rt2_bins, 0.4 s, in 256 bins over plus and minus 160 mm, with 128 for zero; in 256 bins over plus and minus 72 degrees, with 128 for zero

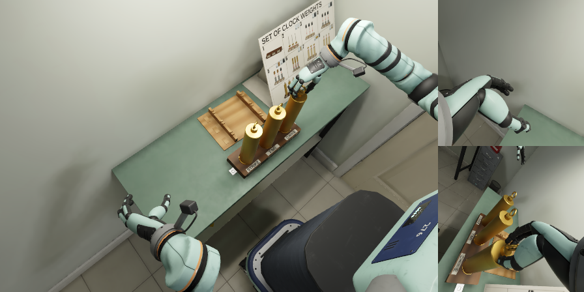R 481 -196 246, 0 0 -100, 40 92 0, 27, tips 13 19 105, 20 59 105, 6 59 105. L 469 350 322, 63 -44 -64, -58 -82 0, 66, tips 13 0 105, 20 -79 106, 5 -79 105. Base. Camera 265 337 866, 34 -31 -89, -65 -76 2

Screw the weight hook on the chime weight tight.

0 128 129 128 129 128 203 216 127 135 128 128 122 128 128 122 128 128 128 128 128 128 128 46 128 128 128 128 128 128 128 128 128 128 128 128
